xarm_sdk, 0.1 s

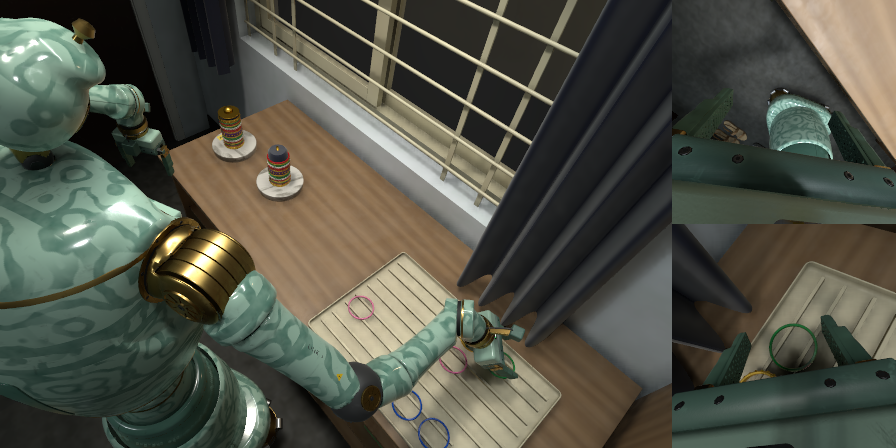R 379 -747 67, 22 -70 -68, -95 -30 -1, 81. L 423 279 165, 1 0 -100, 17 -98 0, 110. Base. Camera -132 -501 980, 58 23 -78, 42 -90 5
right.set_servo_cartesian([379.2, -746.7, 67.1, -179.5, -47.0, -72.8])
right.set_gripper_position(627)
left.set_servo_cartesian([422.8, 279.3, 165.4, -180.0, -0.5, 10.0])
left.set_gripper_position(850)
base.move(0.0, 0.0, 0.0)

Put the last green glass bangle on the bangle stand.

right.set_servo_cartesian([378.3, -745.9, 57.6, -179.6, -47.0, -72.8])
left.set_servo_cartesian([422.8, 279.4, 165.4, -180.0, -0.5, 10.0])
